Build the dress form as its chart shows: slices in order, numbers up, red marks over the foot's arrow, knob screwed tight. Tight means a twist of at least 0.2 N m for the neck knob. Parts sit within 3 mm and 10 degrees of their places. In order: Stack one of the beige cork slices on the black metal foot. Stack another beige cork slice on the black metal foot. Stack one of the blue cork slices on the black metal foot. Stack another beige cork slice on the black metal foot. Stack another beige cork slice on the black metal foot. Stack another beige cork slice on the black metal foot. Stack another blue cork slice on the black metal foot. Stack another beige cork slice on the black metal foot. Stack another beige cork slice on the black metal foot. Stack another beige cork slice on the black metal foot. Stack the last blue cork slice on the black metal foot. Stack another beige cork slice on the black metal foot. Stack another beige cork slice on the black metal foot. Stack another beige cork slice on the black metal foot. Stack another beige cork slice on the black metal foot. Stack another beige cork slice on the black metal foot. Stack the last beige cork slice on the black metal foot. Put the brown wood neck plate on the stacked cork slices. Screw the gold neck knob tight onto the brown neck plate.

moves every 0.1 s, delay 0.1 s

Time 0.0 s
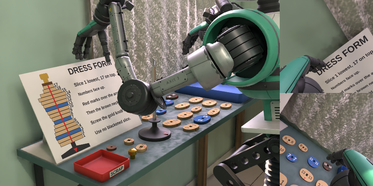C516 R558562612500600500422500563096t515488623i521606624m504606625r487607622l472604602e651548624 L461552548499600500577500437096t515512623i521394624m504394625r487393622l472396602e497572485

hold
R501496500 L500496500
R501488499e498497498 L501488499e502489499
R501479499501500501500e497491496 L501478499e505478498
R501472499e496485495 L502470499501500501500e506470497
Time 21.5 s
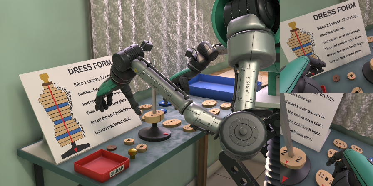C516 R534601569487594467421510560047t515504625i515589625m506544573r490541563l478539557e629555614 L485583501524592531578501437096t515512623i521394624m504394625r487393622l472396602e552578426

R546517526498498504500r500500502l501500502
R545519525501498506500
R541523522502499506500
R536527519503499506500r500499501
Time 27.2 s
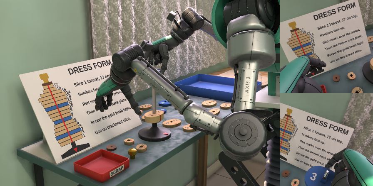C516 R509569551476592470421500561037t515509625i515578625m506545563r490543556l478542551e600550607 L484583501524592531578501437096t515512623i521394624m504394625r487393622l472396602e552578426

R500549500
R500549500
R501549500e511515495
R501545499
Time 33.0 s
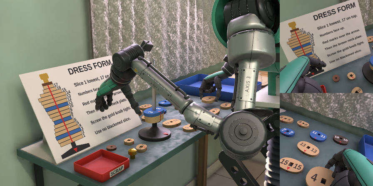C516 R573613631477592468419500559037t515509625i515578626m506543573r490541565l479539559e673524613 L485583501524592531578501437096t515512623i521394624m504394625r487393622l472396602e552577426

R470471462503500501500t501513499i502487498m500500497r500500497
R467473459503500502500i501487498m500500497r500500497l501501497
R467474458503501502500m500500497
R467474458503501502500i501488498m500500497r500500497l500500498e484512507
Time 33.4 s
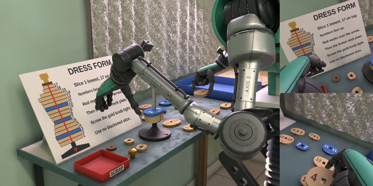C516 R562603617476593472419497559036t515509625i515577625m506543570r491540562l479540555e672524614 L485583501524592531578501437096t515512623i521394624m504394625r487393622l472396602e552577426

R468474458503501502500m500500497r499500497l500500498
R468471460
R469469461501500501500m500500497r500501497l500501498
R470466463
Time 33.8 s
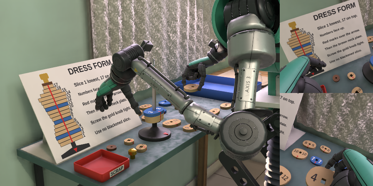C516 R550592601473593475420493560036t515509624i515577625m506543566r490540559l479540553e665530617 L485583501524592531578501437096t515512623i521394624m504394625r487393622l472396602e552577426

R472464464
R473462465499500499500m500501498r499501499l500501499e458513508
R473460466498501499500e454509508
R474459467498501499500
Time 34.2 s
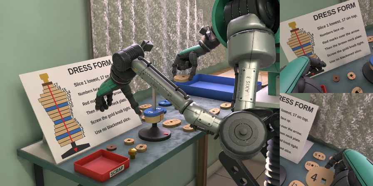C516 R538578586474593475420494560036t515509624i515577625m506544563r490542557l479541551e651537620 L485583501524592531578501437096t515512623i521394624m504394625r487393622l472396602e552577426

R475458468497500499500m500501499r500501499
R475458469497500498500
R474459469497500498500
R473461466498500499500e440491493
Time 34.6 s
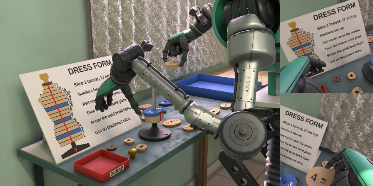C516 R527559572475592471421498561037t515509624i515577625m506545562r490542556l478541551e624538621 L485583501524592531578501437096t515512623i521394624m504394625r487393622l472396602e552577426

R471466464498500499500e441489489
R470476461e442490483
R470486461e448493479
R475495467
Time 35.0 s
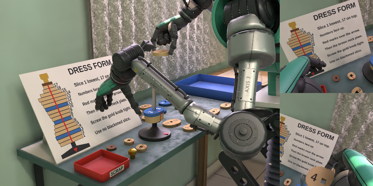C516 R517549559477592469421501561037t515509624i515577625m506545562r490543556l478541551e607535617 L485583501524592531578501437096t515512623i521394624m504394625r487393622l472396602e552577426

R482500476
R491502487
R497501496500500501500
hold
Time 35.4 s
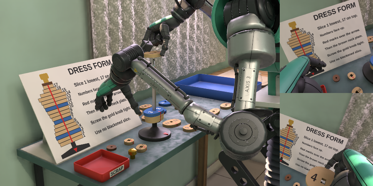C516 R510549550477592469421500561037t515509624i515577625m506545562r490543556l478541551e594534611 L484583501524592531578501437096t515512623i521394624m504394625r487393622l472396602e553577426

hold
hold
R499502500500501500500
R498505501500502500500
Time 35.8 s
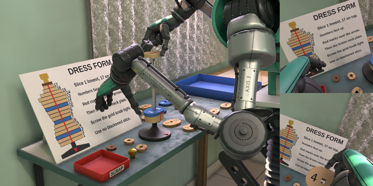C516 R510549551476592469421500561037t515509624i515577625m506545562r490543556l478541551e595534611 L485583501524592531578501437096t515512623i521394624m504394625r487393622l472396602e553577426

R498510501
R499514500
R500517500
R501518500
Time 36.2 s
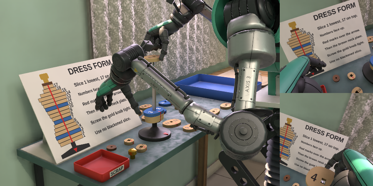C516 R509555551476592470422500562037t515509624i515577625m506545562r490543556l478541551e595537610 L485583501524592531578501437096t515512623i521394624m504394625r487393622l472396602e553577426

R501519500
R500521500
R500529500e506510500
R501539500e509514500
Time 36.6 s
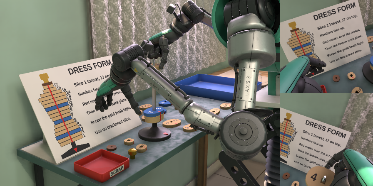C516 R509562551476592469422500562037t516509624i515577625m506545562r490543556l478541551e597540610 L485583501524592531578501437096t515512623i521394624m504394625r487393622l472396602e553577426

R501544500e510517499
R500545500e510518497
R500545500e509518496
R500544500e509517495
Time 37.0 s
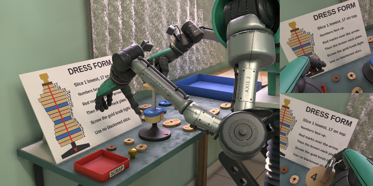C516 R509579551476592470422500562037t516509624i515577625m506545562r490543556l478541551e600546610 L485583501524592531578501437096t515512623i521394624m504394625r487393622l472396602e552578426

R501544500e508517495
R500541500e507516494
R501530500e505512496
R500514500e503505497
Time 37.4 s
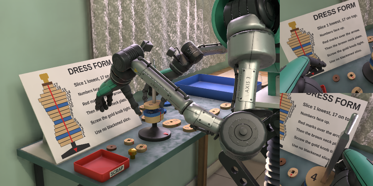C516 R509597551476592470422500562037t516510624i515577625m506545562r490543556l478541551e603553608 L485583501524592531578501437096t515512623i521394624m504394625r487393622l472396602e552578426

R500503500e501501499
hold
hold
hold
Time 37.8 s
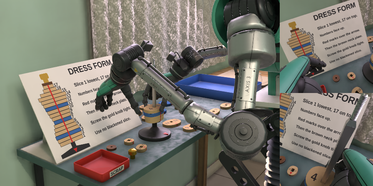C516 R509599551476592470422500563037t516510624i515577625m506545562r490543556l478541551e604554607 L485583501524592531578501437096t515512623i521394624m504394625r487393622l472396602e552577426

R500500500t500509500i501491499
R500501500t500503500i500497500
R500500500t500499500i500501500
R501499500t500499500i500502500
R503494503t500498500i500502500
R505489508t500498500i500502500
R508484519t500496500i500506500m500499502r500499501l500499501
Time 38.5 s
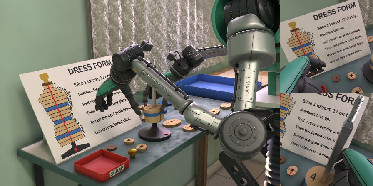C516 R510597552476592470422500563040t516507625i515580625m506545562r490543556l478541551e605554607 L484583501524592531578501437096t515512623i521394624m504394625r487393622l472396602e552577426

R509484531499500499500t500499500i500506500m500499506r500497503l501498503
R502491544496499497500t500501500r500498506l500498505e523482519
R492501552494498496500m500500506e518482516
R482510555493498495500m500500506r500500503l500500502
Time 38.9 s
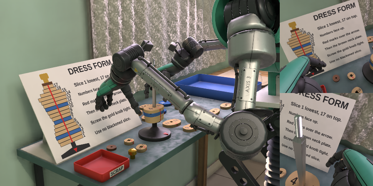C516 R512593565478592467422504562044t516506625i515586625m506544568r490540560l478539555e612549613 L485583501524592531578501437096t515512623i521394624m504394625r487393622l472396602e552577426

R477514553493498495500r500500502l501500502
R475517551496498497500m500500503r500500502
R475519549499497500500m500500502r500500502
R476522546503497503500r500500502l500500502
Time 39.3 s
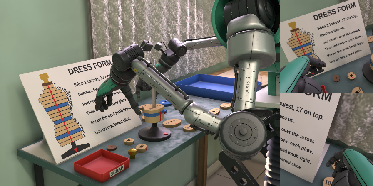C516 R503598586484590459420512559043t516507625i515586625m506544573r490540563l479539557e613545616 L484583501524592531578501437096t515512623i521394624m504394625r487393622l472396602e552577426

R476525544505498504500r500500502e486502494
R479530539507498505500r500500502l500500502
R482533534507498505500
R488532522506499504500
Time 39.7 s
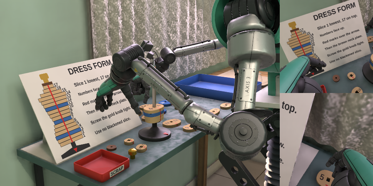C516 R494609603481591464417505556043t516507625i515586625m506544574r490540566l478539559e608546613 L485583501524592531578501437096t515512623i521394624m504394625r487393622l472396602e552578426

R493526512
R497516504
hold
hold
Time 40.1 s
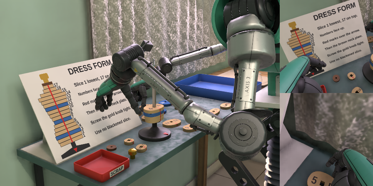C516 R491617608478592467417500556043t516507625i515586625m506544574r490540566l479539560e604550610 L485583501524592531578501437096t515512623i521394624m504394625r487393622l472396602e552578426

hold
hold
R502508499t500504500i500495500
R504514498
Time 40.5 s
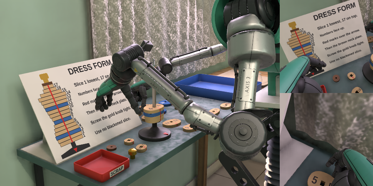C516 R491618608478592468417500556043t516507625i515586625m506544574r490540566l479539560e604550609 L485583501524592531578501437096t515512623i521394624m504394625r487393622l472396602e552578426

R504514498i500495500
R501507500t500504500i500495500
Rt499504500i499495500
R500502500i500495500
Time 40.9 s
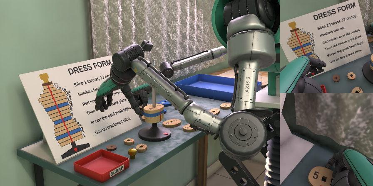C516 R492622608478592468417500556035t516512625i515580625m506544574r490540566l479539560e604552608 L485583501524592531578501437096t515512623i521394624m504394625r487393622l472396602e552578426

Rt500504500i500495500
R501500500i500495500
R501492499t500502500i500497500 L500500500
R502481497500500500500t500506499i501493499m500500498r500500498l500500498
R504466492501500501500t500511499i501489498m500500497r500500497l501500497e511487512
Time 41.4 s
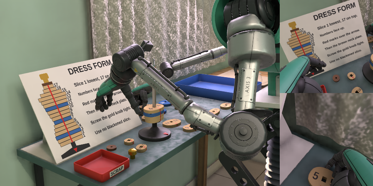C516 R492620608478592468417500556032t515513625i515577626m506544574r490540566l479539560e605551609 L485583501524592531578501437096t515512623i521394624m504394625r487393622l472396602e552578426

R508458485502500501500i501489498m500500497e515485514
R512452476505500502500t501513498i501488498m500500497r500500497l501501497e518487514
R516452470507501503500m500500497r500500497e519491512
R518452466508501504500m500500497l500500498e517492510
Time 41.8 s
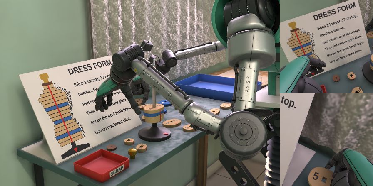C516 R495606602477593471417497556031t515514624i515576625m506544571r490540563l479539557e610547614 L485583501524592531578501437096t515512623i521394624m504394625r487393622l472396602e553577426

R518452466507501504500m500500497r500500497l500500498e512491508
R517452466505501503500e506490506
R516451469503502502500m500500497r500501497l500501498e501488505
R515450471500502500500e497486504
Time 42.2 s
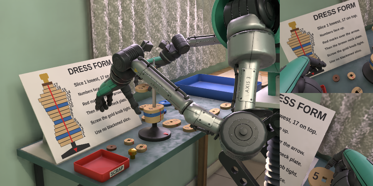C516 R502587589471594481419487557031t515514624i515576625m506544567r490540559l479540554e615544617 L485583501524592531578501437096t515512623i521394624m504394625r487393622l472396602e552578426

R514449473497501498500m500500497r500501498l500501498e493483504
R512448473494501496500e489482503
R511448472492501496500e485482501
R509450468491501495500t501512499m500501499r499501499l500501499e480482498
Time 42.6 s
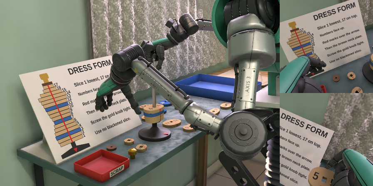C516 R508568578471593479420489560031t515514624i515576625m506544564r490541557l478541552e613538619 L485583501524592531578501437096t515512623i521394624m504394625r487393622l472396602e552577426

R508456463492501495500e475484495
R504468456495500497500e469488490
R502482452t501513499r500502499e467492486
R500493457
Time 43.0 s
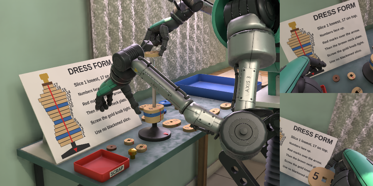C516 R511550564475592470421499562031t515514624i515576625m506545563r490542556l478542551e604532617 L485583501524592531578501437096t515512623i521394624m504394625r487393622l472396602e553577426

R499499468
R499502483
hold
R500500500499500500500
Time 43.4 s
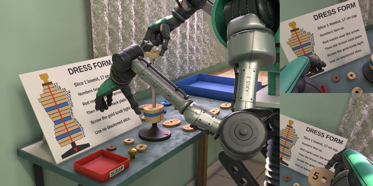C516 R511549550476592470421499561031t515514624i515576625m506545563r490543556l478542551e595531612 L485583501524592531578501437096t515512623i521394624m504394625r487393622l472396602e553577426

hold
hold
R499503500
R499506500501499500500
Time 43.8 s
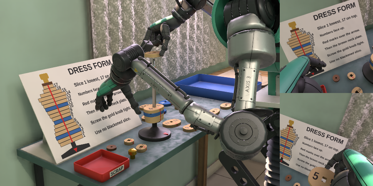C516 R511549550476592469421500561031t515514624i515576625m506545563r490543556l478542551e595531612 L485583501524592531578501437096t515512623i521394624m504394625r487393622l472396602e553577426

R499511500
R500513500
R500516500
R500518500
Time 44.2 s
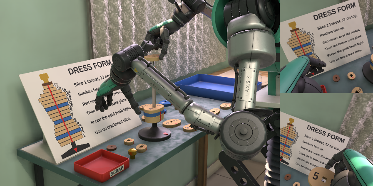C516 R510553550476592470420499561031t515514624i515576625m506545563r490543555l478542551e595533612 L485583501524592531578501437096t515512623i521394624m504394625r487393622l472396602e553577426

R500520500
R500522500
R501533500e508513501
R501545500e510517500
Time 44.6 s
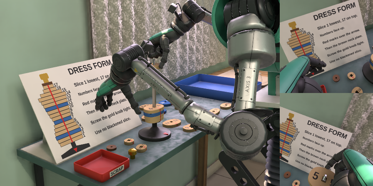C516 R510562550476592469420499560031t515514625i515576625m506545563r490543555l478542551e598538612 L485583501524592531578501437096t515512623i521394624m504394625r487393622l472396602e553577426

R501554500e511522498
R500555500e511523496
R500555500e510523495
R500551500e509521494
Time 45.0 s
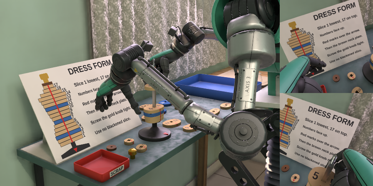C516 R510581550476592469420500560031t516514625i515576625m506545563r490543556l478542551e601545611 L485583501524592531578501437096t515512623i521394624m504394625r487393622l472396602e552577426

R501536500e506514496
R500517500
R500504500
hold
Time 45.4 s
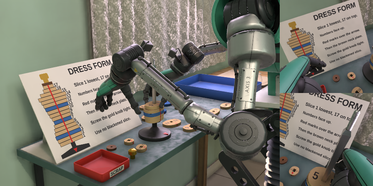C516 R510596550476592470420499560031t516514625i515576625m506545563r490543556l478542551e603551609 L485583501524592531578501437096t515512623i521394624m504394625r487393622l472396602e552577426

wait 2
R500501500t500506499i501494499
Rt500501500i500500501
Rt500499500i500501500
R501499500t500498500i500501500
R502494503t500498500i500502499
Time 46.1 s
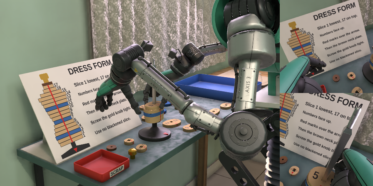C516 R510596550476592470420499561034t516513624i515578626m506545563r490543556l478542551e603551609 L485583501524592531578501437096t515512623i521394624m504394625r487393622l472396602e552577426

R506489508t500497500i500502500
R514485517t500497500i500505500m500499504r500498504l500498503
R523484525t499498500m500500506l500499503
R532489534m500500506r500498507l501498506e542485522
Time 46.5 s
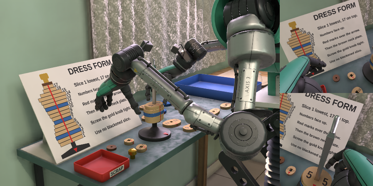C516 R514592555476592470421499561038t516510624i515582625m506544565r490542558l478541552e606549611 L484583501524592531578501437096t515512623i521394624m504394625r487393622l472396602e552577426

R538495538501499500500m500500506r500500504l501500504e552483522
R542501540503498500500m500499505r500500504l500500503e558483518
R543504538504498501500m500499504r500500502l500500502e560483512
R543507538504498501500r500500502e561481507
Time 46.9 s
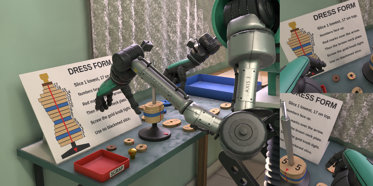C516 R529590570476593472420497559039t515509624i515584625m506544573r490541563l478540557e626543619 L485583501524592531578501437096t515512623i521394624m504394625r487393622l472396602e553577426

R543508537505498500500r500500502e561479502
R544510537505498500500l501500501e558477496
R543510537505497500500r500499501
R543512537503497499500r500499501l500499501
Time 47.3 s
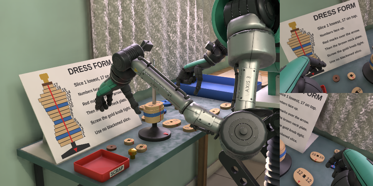C516 R546593585475594478418492557039t515509624i515584625m506544574r490541565l479540559e650535621 L485583501524592531578501437096t515512623i521394624m504394625r487393622l472396602e553577426

R543512537503497498500l500499501
R543513537502498497500
R542514537501498497500
R542516537500498497500
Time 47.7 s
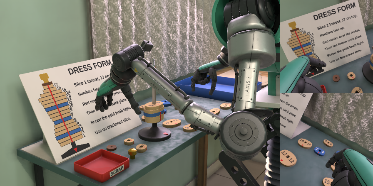C516 R564598599479596480416492554039t515509624i515584625m506544574r490540566l479539560e670524615 L485583501524592531578501437096t515512623i521394624m504394625r487393622l472396602e553577426

R542517537499498496500
R542518537499498496500
R540520536499498496500
R537523533499498497500
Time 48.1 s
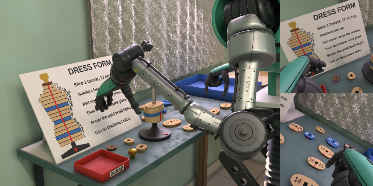C516 R581605614484596479414497551039t515509624i515584625m506544574r490540566l479539560e680516608 L485583501524592531578501437096t515512623i521394624m504394625r487393622l472396602e553577426

R533526529499498497500
R524525521
R515522513
R506514505
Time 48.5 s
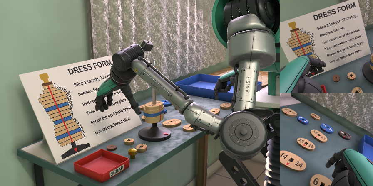C516 R592615624487597478413500549039t515509624i515584625m506544574r490540566l479539560e681513607 L485583501524592531578501437096t515512623i521394624m504394625r487393622l472396602e553577426

R502505502500500500500
hold
R500499500
hold
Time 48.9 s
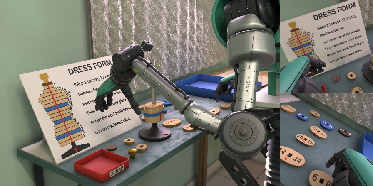C516 R593617625487597478413500549039t515509624i515584625m506544574r490540566l479539560e680515608 L485583501524592531578501437096t515512623i521394624m504394625r487393622l472396602e553577426

R500502500500501500500t500504500i500495500
R500506499500503500500
R500508499500503500500t500504500i500495500
R500509499t500504500i500495500
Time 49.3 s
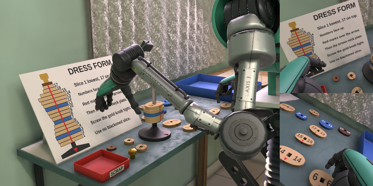C516 R593619625487597478414500552034t515512624i515579625m506544574r490540566l479539560e680515608 L485583501524592531578501437096t515512623i521394624m504394625r487393622l472396602e553577426

R500508500i500495500
R500506500t500504500i500495500
R500504500t500504500i500495500
R500503500t500504500i500498500
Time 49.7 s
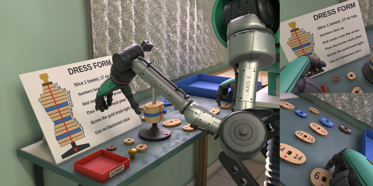C516 R593622625486597478415500552028t515516625i515574625m506543574r490540566l479539560e679517609 L485583501524592531578501437096t515512623i521394624m504394625r487393622l472396602e553577426

Rt500503500i500497500
R501501500t501508499i501493499m500500498r500501498l500501498
R500495500t501512498i501488498m500500497r500500497l501500497
R498486498m500500497r500500497l501501497
